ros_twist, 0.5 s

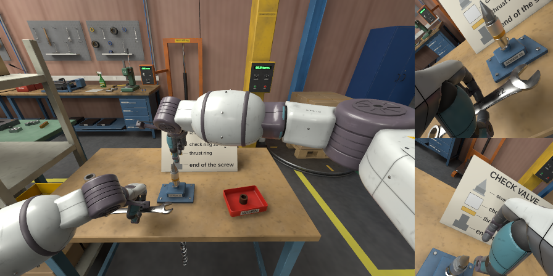R 766 216 209, 2 3 -100, 100 5 2, 18, tips 21 31 153, 22 86 154, 9 54 92. L 593 326 51, 1 6 -100, -98 -20 -2, 7, tips 25 -39 133, 26 -77 135, 9 -55 79. Base. Camera 216 13 591, 88 13 -47, 14 -99 0

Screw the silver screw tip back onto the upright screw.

right_twist: {linear: {x: 0.043, y: -0.035, z: 0.017}, angular: {x: 0.05, y: -0.08, z: 0.67}}
right_gripper: {position: 0.021}
right_thumb: {thumb_x: 0.000, thumb_y: 0.000, thumb_z: 0.000}
right_index: {index_x: 0.000, index_y: 0.000, index_z: 0.000}
right_middle: {middle_x: 0.000, middle_y: 0.000, middle_z: 0.000}
left_twist: {linear: {x: 0.000, y: 0.000, z: 0.000}, angular: {x: 0.00, y: 0.00, z: 0.00}}
left_gripper: {position: 0.000}
left_thumb: {thumb_x: 0.000, thumb_y: 0.000, thumb_z: 0.000}
left_index: {index_x: 0.000, index_y: 0.000, index_z: 0.000}
left_middle: {middle_x: 0.000, middle_y: 0.000, middle_z: 0.000}
cmd_vel: {linear: {x: 0.000, y: 0.000}, angular: {z: 0.000}}
